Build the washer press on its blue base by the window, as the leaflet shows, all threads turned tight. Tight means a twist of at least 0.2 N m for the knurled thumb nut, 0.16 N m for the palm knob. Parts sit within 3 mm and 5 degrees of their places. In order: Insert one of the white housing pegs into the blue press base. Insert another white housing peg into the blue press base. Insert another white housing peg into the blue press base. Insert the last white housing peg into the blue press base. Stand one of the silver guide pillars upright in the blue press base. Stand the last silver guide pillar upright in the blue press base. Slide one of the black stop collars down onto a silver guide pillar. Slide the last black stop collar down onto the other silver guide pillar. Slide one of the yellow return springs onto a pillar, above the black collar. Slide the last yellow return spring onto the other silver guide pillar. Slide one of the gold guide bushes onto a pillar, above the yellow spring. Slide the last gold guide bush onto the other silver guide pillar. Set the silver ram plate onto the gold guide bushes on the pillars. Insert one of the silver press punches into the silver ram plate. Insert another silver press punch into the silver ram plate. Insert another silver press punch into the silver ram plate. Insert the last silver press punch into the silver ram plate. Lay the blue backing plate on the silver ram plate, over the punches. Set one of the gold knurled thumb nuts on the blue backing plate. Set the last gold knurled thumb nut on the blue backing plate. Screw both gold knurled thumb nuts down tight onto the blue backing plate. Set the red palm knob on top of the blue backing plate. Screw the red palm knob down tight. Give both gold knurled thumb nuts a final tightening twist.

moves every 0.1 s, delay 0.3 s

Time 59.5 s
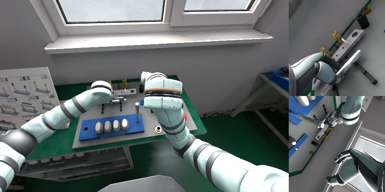C548 R516570336554548569418509557046t513510605i520569605m505569605e541609285 L456625351496600499516500401011t513474604i520451605m505450605e407588277 E491541

R540532532492502509500 L473471450507500455500
R538537531492501509500 L472475446507500454500
R536540529492501510500 L473479446507501455500
R533544526493502510500 L477486451506501461500e486501420
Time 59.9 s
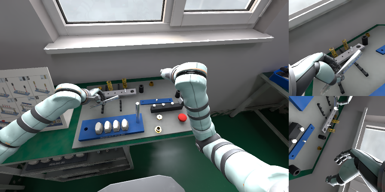C548 R535582352549563560419506558046t513510605i520569605m505569605e564609287 L450612337542591506516500401011t512474604i520451605m505450605e389588261 E491541

R529547523494502508500 L480493460505499469500e499506437
R521544516496502505500 L486501474503498481500e505508459
R513536510499501503500 L493505487502499492500e506507480
R506523505500500501500 L497504494
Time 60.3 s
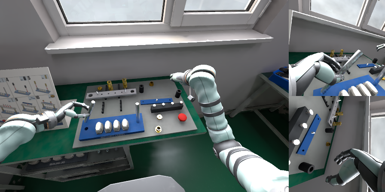C548 R550601364540576551420502560046t513510605i520569605m505569605e580610282 L440604316586549512515499401011t512474604i520451605m505450605e376589224 E491541

R503512501
R501504499 L500499499t504483494
L501499499
hold
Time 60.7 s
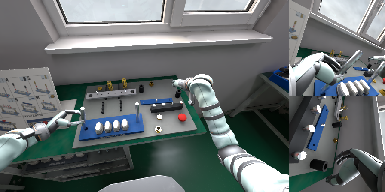C548 R555615368537579549420500561046t513510605i520569605m505569605e584612276 L437606311591538515516500401011t512474604i520451605m505450605e378592211 E491541

hold
hold
hold
hold
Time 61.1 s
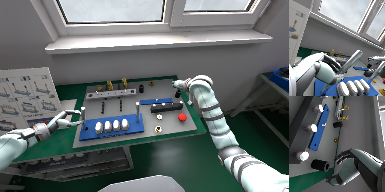C548 R555615368537579549420500561046t513510605i520569605m505569605e584612276 L437606311591538515516500401011t513474604i520451605m505450605e378592211 E491541

hold
hold
hold
hold
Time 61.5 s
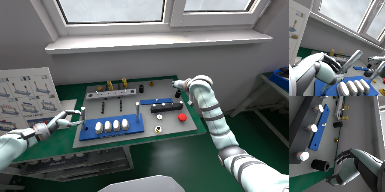C548 R555615368537579549420500561046t513510605i520569605m505569605e584612276 L437606311591538515516500401011t513474604i520451605m505450605e378592211 E491541

L500498500499500499500
L500499500
L501501500
L501503500499499499500
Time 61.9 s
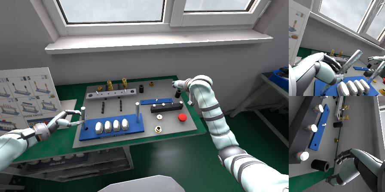C548 R555615368537579549420500561046t513510605i520569605m505569605e584612276 L437606311592537515516500401011t513474604i520451605m505450605e378592211 E491541

L502503500
L503502499
L502500499501500498500
L499500499501500496500
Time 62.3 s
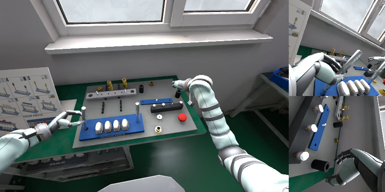C548 R555615368538579549420500561046t513510605i520569605m505569605e584612276 L438608311592536515517498401011t513474604i520451605m505450605e378593212 E491541

L494500498501500491500
L490500497502500487500
L489501497503500485500
L490502497502500486500
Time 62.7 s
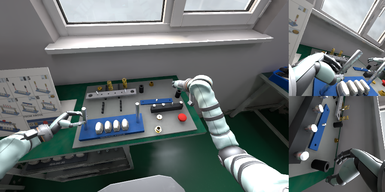C548 R555615368537579549420500561046t513510605i520569605m505569605e584612276 L437609311594531515516498401011t513474604i520451605m505450605e380595211 E491541

L493503498502500490500
L496505498502500493500
L498505499
L500504499
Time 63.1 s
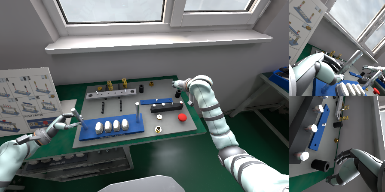C548 R555615368537579549420500561046t513510605i520569605m505569605e584612276 L433609310598510516516498401011t513474604i520451605m505450605e389605207 E491541

hold
hold
hold
hold
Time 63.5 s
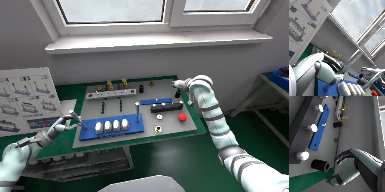C548 R555615368537579549420500561046t513510605i520569605m505569605e584612276 L432612310599506516516498401011t513474604i520451605m505450605e393609207 E491541

hold
L499499499t501491498i499505499m500504499
Lt499500500i500501500m500501500
L499499499t500501500i500499500m500499500
L498499498t500501500i500498500m500498500
L493498498t500501499m500498499
L488496497t500502500i500497500m500497500
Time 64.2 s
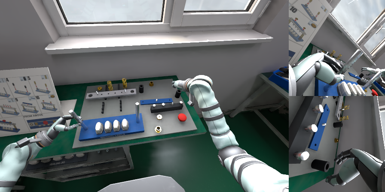C548 R555615369537579549420500561046t513510605i520569605m505569605e584612276 L431612310599506516516498401012t513475604i520450606m505450606e393609207 E491541

L484489497499500501500t500508500i500491500m500491500
L483479497498499503500t500513500i500486499m500486500
L491462500498498507500t500512500i500486500m500487500
L502448503497498509500i500491500m500491500
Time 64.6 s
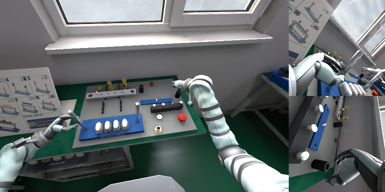C548 R555615369537579549420500561046t513510605i520569605m505569605e584612276 L428611310599506516516498401017t513476604i520448606m505447605e392608207 E491541

L511441508496497510500m500496500
L517440514496497511500
L526446521496498512500
L533454527496498512500e480417551
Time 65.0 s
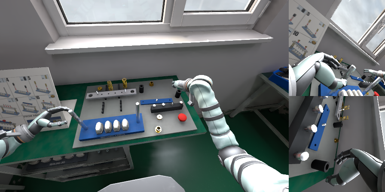C548 R555615369538579549420500561046t513510605i520569605m505569605e584612276 L424597310597516518518496402044t513489604i520433606m505433605e381595206 E491541

L537465532496497512500e497459558
L540476538497496512500e509503565
L544488542497496512500
L546498543497496512500
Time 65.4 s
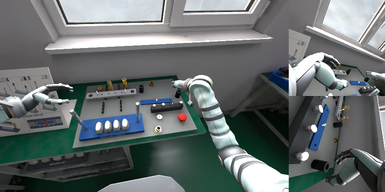C548 R555615369538579549420500561046t513510605i520569605m505569605e584612276 L435574319592535519523493403047t513490604i520432606m505431605e366559223 E491541

L547507542497497513500
L547515540497497513500
L546521539497497513500
L545526538497497514500
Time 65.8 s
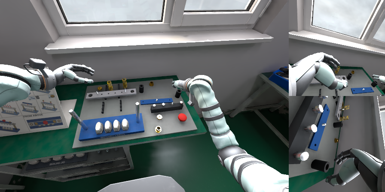C548 R555615368538579549420500561046t513510605i520569605m505569605e584612275 L453569337583551521529493405047t513490604i520432606m505431605e374563253 E491541

L543530536497498514500
L541534534497498513500
L539538532498497513500
L537541530498498513500
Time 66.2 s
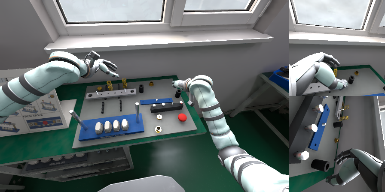C548 R555615368538579549420500561046t513510605i520569605m505569605e584612275 L472578355571567522534494406047t513490604i520432606m505431605e392566277 E491541

L533544526498499512500
L528545521498499510500
L520540513499499507500
L512533506
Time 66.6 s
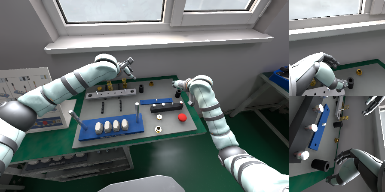C548 R555615368538579549420500561046t513510605i520569605m505569605e584612275 L488595370556580521537497407047t513490604i520432606m505431605e415569290 E491541

L505521501
L502509499
hold
hold
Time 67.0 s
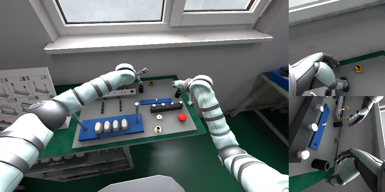C548 R554615368537579549420500561046t513510605i520569605m505569605e583612275 L496612378548585520539500408047t513490604i520432606m505431605e432573293 E491541

hold
hold
L499499498
hold
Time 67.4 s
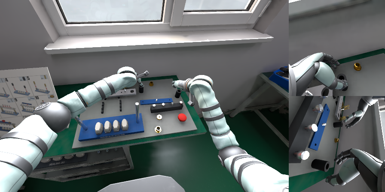C548 R555615368537579549420500561046t513510605i520569605m505569605e584612275 L497615378548586520539500408047t513490604i520432606m505431605e433574293 E491541

hold
hold
hold
hold
L498498498e500496501
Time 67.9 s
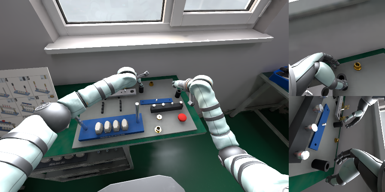C548 R555615368537579549420500561046t513510605i520569605m505569605e584612275 L497615378548586520539500408047t513490604i520432606m505431605e433574293 E491541

Le500496501
hold
hold
R499501499t500506500i500495500m500496500 L499501498t500494500i500505500m500505500
R498504499 L499504497
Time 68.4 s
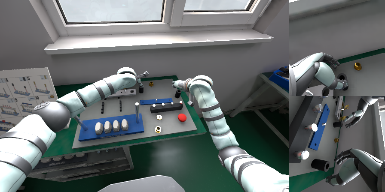C548 R555615368537579549420500561046t513510605i520569605m505569605e584612275 L496615378548586520539500408047t513490604i520432606m505431605e433574293 E491541

R498509498t500506500i500495500m500495500 L499510496t500494500i500505500m500505500
R498514498t500505500i500495500m500496500 L499515496t500496500i500506500m500505500
R498515498t500504500i500495500m500496500 L499515497t500496500i500506500m500505500
R499512498t500504500i500495500m500496500 L499512499t500496500i500506500m500505500
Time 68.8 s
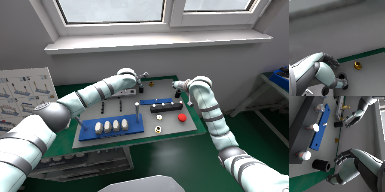C548 R554617368537579549420500561039t513514605i520565605m505566605e583613275 L496616378548586520539500408039t513487604i520435606m505435605e433574293 E491541

R499507499t500504500i500495500m500496500 L499507499t500496500i500506500m500505500
Rt500504500i500495500m500496501 Lt500496500i500506500m500505500
Rt500499500i501500500m500496501 Lt500501500i500501500m500505500
Rt500499500i500501500m500495500 Lm500505500
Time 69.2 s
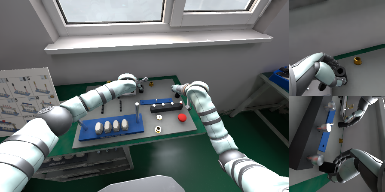C548 R554624368537579549420500561029t513519605i520560605m505561605e583614272 L496623377548586520539500408028t513482604i520442606m505441605e434578292 E491541

Lt500498500i499504499m500501500
Rt501508498i499496499m500498499 Lt500491499i499507499m500501499
Rt501514497i499493498m500497498 Lt500485497i499508498m500503498
Rt501517496i499492498m500495497 Lt501484496i499509497m500505497
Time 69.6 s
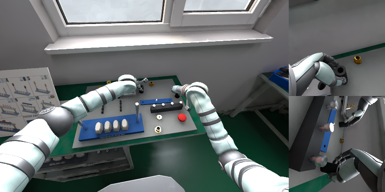C548 R554624368537579549420500561026t513518605i520558606m505557606e583615272 L496624377548586520539500408025t513482605i520444606m505446606e434578292 E491541

R500497499m500494497 Lm500505498
R499494498 L499495498t502485496i499510497m500507498
R496485496500497500500e499499504 L497485496500502500500
R493475493500493500500t501514496e502497507 L493475492500504500500
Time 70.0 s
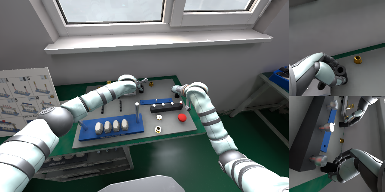C548 R554624368537579549420500561023t513521604i520557605m505556605e583615272 L496624377548586520539500408022t512480605i520445606m505446605e434578292 E491541

R483466485500487500500 L483467483500507500500
R474461476500482500500 L473462473500511500500e451485494
R466460470500479500500 L466462466500513500500e444481488
R462461467500478500500 L463465462500514500500i497511497m500503498
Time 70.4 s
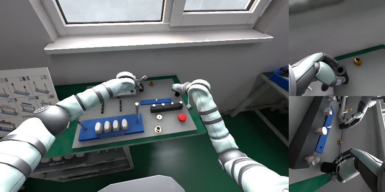C548 R552618366535579551417500556023t512521604i520557605m505556605e584614273 L495618375548586518536500407021t512480604i521445606m506447605e430576292 E491541

R461463465499477500500 L461467460499515500500
R460466465499477500500 L461468460499515500500
R460467465500477501500e497484522 L461470459499515500500
R459468464499477501500e492483524 L460472459499514500500
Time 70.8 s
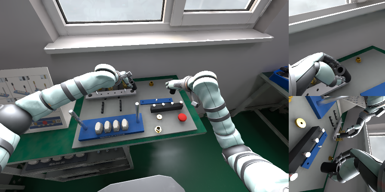C548 R538602355518578559404500529022t512521604i520557605m505556605e587609278 L482603362550586510519501402020t512479604i521445606m505449604e406569286 E491541

R458470464499476500500e489480526 L459473458499514500500
R457471464500477500500e486479527 L459474457499515500500
R458474464499479501500e481481526 L459475457499515499500t503486497m500502500
R461478466499481501500e478484523 L460476458499514499500
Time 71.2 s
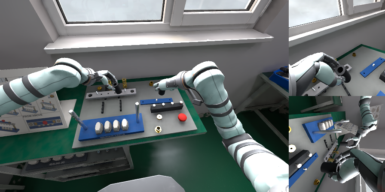C548 R520588340497579562400500495022t512521604i520557605m505556605e587602287 L465590344551586499497501400020t512479604i520445606m505449604e385560272 E491541

R469487473499487500500e479490516 L461479459499513500500
R478495481500494500500 L464482461499512500500
R488500488 L471489468499508500500
R496501495 L479496477
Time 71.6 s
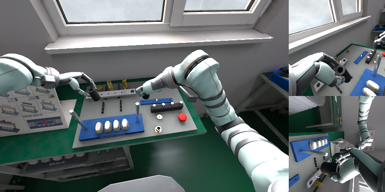C548 R501577324478579558407500464022t512521604i520557605m505556605e580593299 L447580325550586488476500403020t513479604i520445606m505448605e372549251 E491541

R500501499499499501500 L488500487500501500500
L496502495
hold
hold
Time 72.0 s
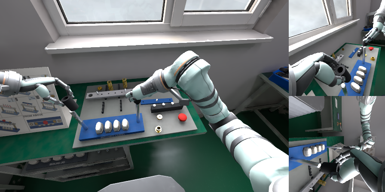C548 R495577319475579557409501459022t512521604i520557605m505556605e575593301 L433576311548586482465500406020t513479604i520445606m505448605e367541234 E491541

hold
R501498498
hold
hold
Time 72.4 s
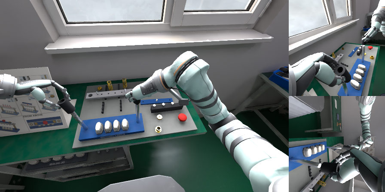C548 R495577319474579556409500459022t512521604i520557605m505556605e575593300 L432577310548586482465500406020t513479604i520445606m505448605e367541232 E491541

hold
Lt504486496i498513496
hold
L502499499
Rt502513497i499492498m499494499 L503499499
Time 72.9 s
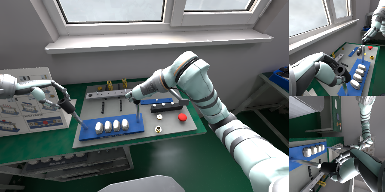C548 R495577319474579556409500459022t512521604i520557605m505556605e575593300 L432577310548586482465500406020t513479604i520445606m505448605e367541232 E491541

hold
hold
hold
R502500500498501499500 L500499499503500506500
